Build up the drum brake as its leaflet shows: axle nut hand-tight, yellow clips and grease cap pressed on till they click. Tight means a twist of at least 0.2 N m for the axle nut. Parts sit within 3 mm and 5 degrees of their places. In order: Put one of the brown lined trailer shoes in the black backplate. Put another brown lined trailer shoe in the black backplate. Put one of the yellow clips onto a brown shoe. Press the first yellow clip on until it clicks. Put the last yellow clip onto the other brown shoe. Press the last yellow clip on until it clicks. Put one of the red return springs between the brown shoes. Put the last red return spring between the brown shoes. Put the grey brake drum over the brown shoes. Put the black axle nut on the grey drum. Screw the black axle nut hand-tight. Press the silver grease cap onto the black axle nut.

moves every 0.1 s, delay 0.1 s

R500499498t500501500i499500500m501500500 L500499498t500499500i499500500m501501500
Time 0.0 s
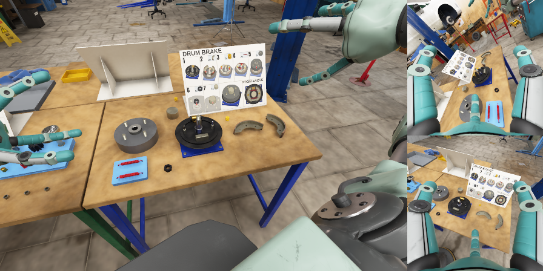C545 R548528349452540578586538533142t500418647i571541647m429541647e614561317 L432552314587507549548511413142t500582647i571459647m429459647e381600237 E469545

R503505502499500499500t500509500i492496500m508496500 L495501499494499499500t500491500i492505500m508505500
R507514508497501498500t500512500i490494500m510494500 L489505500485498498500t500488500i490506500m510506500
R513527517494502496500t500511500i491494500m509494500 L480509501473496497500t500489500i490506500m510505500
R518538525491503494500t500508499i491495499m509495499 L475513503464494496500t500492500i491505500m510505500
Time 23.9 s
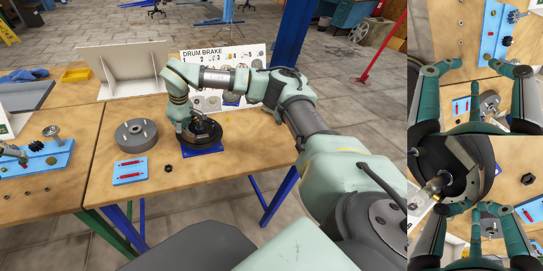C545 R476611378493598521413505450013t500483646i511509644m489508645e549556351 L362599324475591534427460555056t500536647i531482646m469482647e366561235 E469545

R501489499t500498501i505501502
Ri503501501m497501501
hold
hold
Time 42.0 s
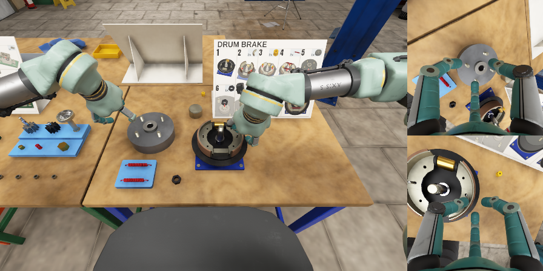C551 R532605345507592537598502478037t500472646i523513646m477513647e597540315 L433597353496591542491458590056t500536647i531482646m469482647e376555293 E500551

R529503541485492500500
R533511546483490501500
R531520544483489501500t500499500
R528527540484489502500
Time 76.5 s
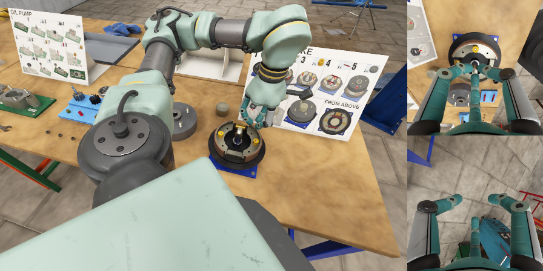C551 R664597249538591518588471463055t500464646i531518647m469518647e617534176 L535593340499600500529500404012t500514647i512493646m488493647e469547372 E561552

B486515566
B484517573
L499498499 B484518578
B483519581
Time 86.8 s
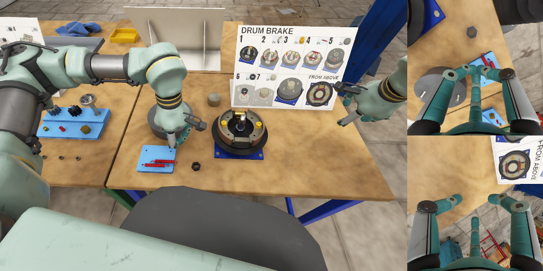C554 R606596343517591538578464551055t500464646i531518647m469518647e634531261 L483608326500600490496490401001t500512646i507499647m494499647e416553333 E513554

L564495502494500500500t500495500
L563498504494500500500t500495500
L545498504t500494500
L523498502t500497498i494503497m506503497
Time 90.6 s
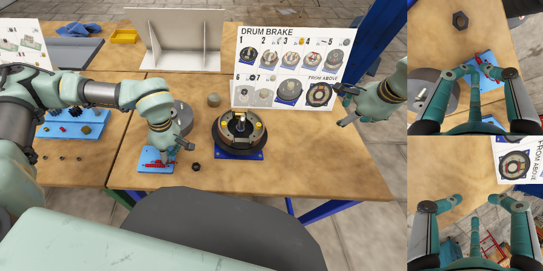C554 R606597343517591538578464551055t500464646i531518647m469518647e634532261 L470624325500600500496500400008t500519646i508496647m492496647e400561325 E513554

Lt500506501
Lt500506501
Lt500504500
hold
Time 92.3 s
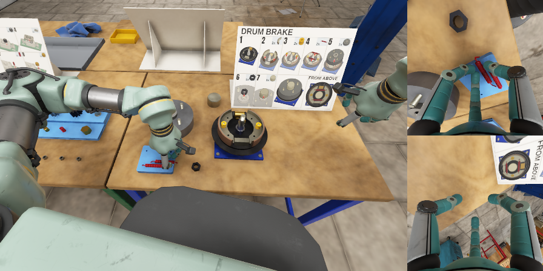C554 R606597343517591538578464551055t500464646i531518647m469518647e634532261 L471629324500600500496500400013t500527646i508496647m492496647e401564324 E513554

L500502499
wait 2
Lm501500499
Lt500496501
hold
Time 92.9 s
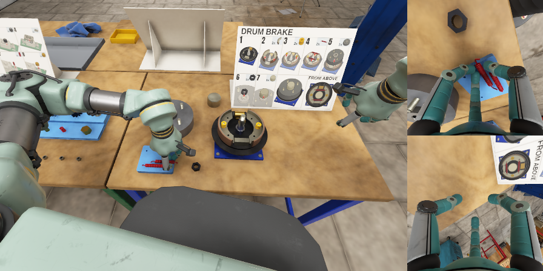C554 R606597343517591538578464551055t500464646i531518647m469518647e634532261 L471631324500600500496500400013t500527647i508496647m493496647e401565324 E513554

Lt500495501
Lt500495500
Lt500494500
Lt500493499
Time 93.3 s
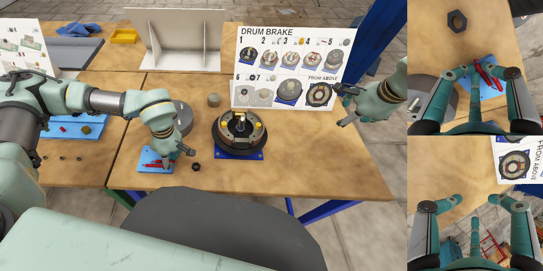C554 R606597343517591538578464551055t500464646i531518647m469518647e634532262 L471631324500600500496500400009t500521648i508496647m493496647e401565324 E513554

Lt500492498
Lt500490496i499502499m501501500
Lt500492496i498504498m501502500
Lt500494497i498506498m501504500
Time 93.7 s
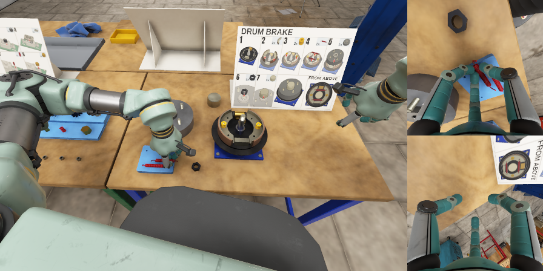C554 R606597343517591538578464551055t500464646i531518647m469518647e634532262 L471631324500600500496500400008t500517647i508494647m493494647e401565324 E513554

Lt500496497i498508497m502507498
Lt500497498i497508497m502508498
hold
hold
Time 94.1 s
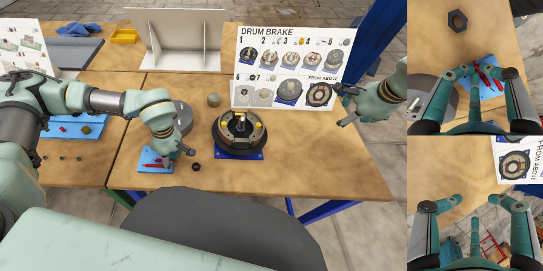C554 R606597343517591538578464551055t500464646i531518647m469518647e634532261 L471631324500600500496501400007t500519647i507496647m493496647e401565324 E513554

L498499504
L497499510
L496499516
L494499516
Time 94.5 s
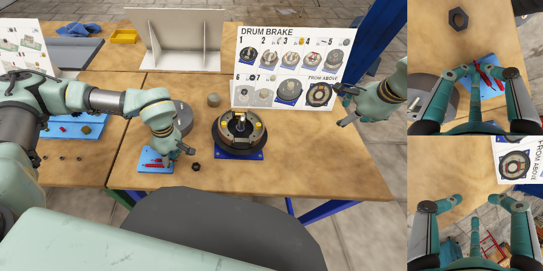C554 R606597343517591538578464551055t500464646i531518647m469518647e634532262 L470631327500600500496500400007t500519647i507497647m493497647e400564324 E513554

L491499514
L488499511
L485499509
L484499508
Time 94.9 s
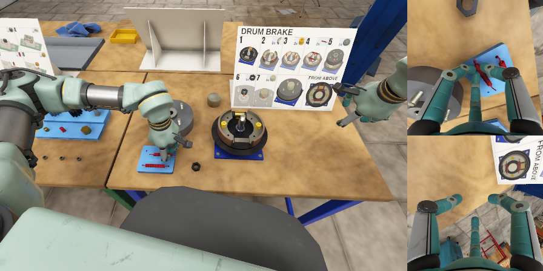C554 R606597343517591538578464551055t500464646i531518647m469518647e634532261 L467630332500600500496500400007t500519647i507497646m493497647e397562322 E513554

L484499507
L484499506
L484499506
L483499507500500501500
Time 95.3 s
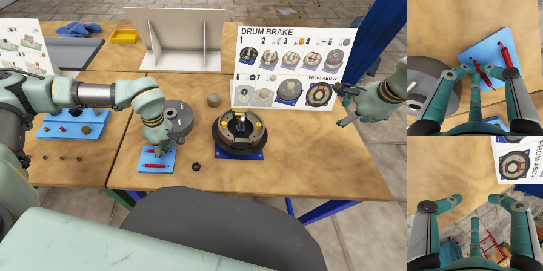C554 R606597343517591538578464551055t500464646i531518647m469518647e634532261 L462630334500600500496500400007t500519647i507497646m493497647e393561320 E513554

L483500507
L483501508
L484501507
L486501506
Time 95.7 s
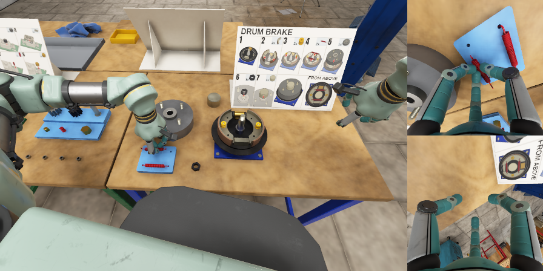C554 R606597343517591538578464551055t500464646i531518647m469518647e634532262 L456630337500600500496500400006t500519647i507498646m494499647e389560317 E513554

L490501503
hold
hold
hold
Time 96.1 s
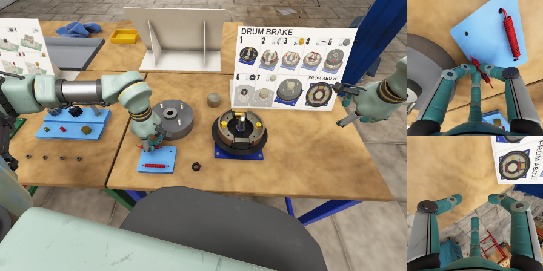C554 R606597343517591538578464551055t500464646i531518647m469518647e634532262 L453630339500600500496500400006t500519647i507498646m494499647e388559316 E513554

Lt500499500i500498500m500498500
Li500499500m500499500
Lt500501500i501500500m499500500
Lt500502500i502500500m498500500
L498500499t500504500i503499500m497499500
L497500498t500504500i504498500m496499500
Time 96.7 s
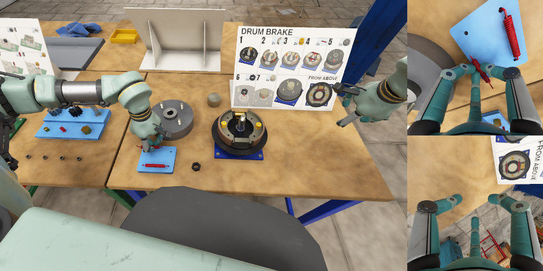C554 R606597343517591538578464551055t500464646i531518647m469518647e634532262 L453630339499600500496500400010t500521647i509497646m492497647e388559316 E513554

L495499498t500509500i513492500m485491500
L495499497t500506500i511492500m488492500
L495498497t500501500i508494500m492494500
L496499497t500496499i502497500
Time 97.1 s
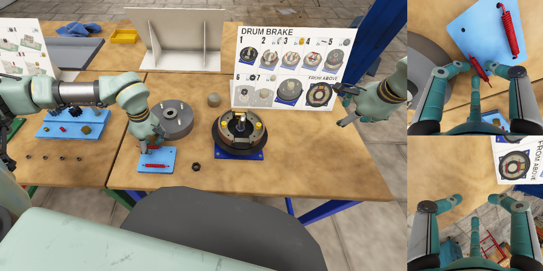C554 R606597343517591538578464551055t500464646i531518647m469518647e634532261 L452631338499600500496500400033t500528647i520489646m480490647e386559315 E513554

L496499498t500495500
L496499498m500499500
Lt500498500
hold
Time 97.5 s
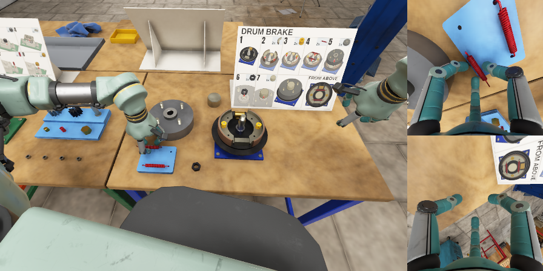C554 R606597343517591538578464551055t500464646i531518647m469518647e634532261 L450631337499600500496500400030t500523647i520488646m480489647e385559314 E513554

L499499499
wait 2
L499498497
L499498495
L499497494
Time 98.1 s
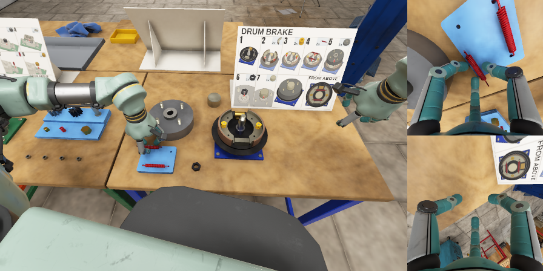C554 R606597343517591538578464551055t500464646i531518647m469518647e634532261 L450630337499600500496500400030t500523647i520488646m480488647e385559313 E513554

L500497494
L500496494
L500496494
L499496494
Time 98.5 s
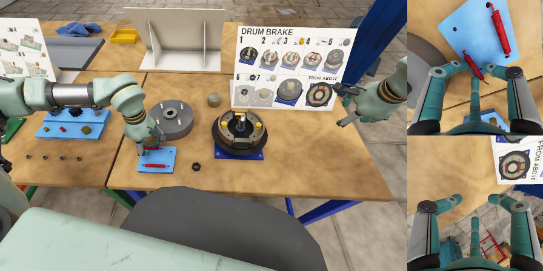C554 R606597343517591538578464551055t500464646i531518647m469518647e634532261 L450630335499600500496500400030t500523647i520488646m480488647e384558313 E513554

L499497494
L499497494
L500496494
L500492494
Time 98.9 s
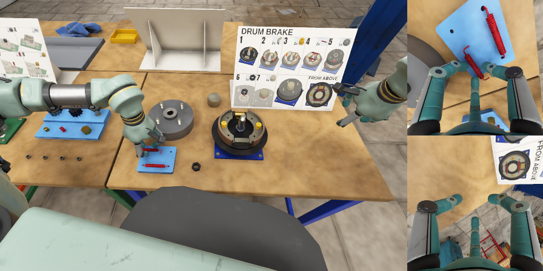C554 R606597343517591538578464551055t500464646i531518647m469518647e634532261 L450629333499600500496500400030t500523647i520488646m480488647e384558312 E513554

L501489493
L506488487
L512491479
L516494474500500499500
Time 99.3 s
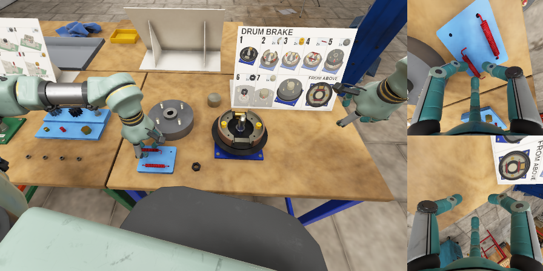C554 R606597343517591538578464551055t500464646i531518647m469518647e634532261 L452626329499600500496500400030t500523647i520488646m480488647e384557313 E513554

L517496473
L514497478
L510497483
L506498490
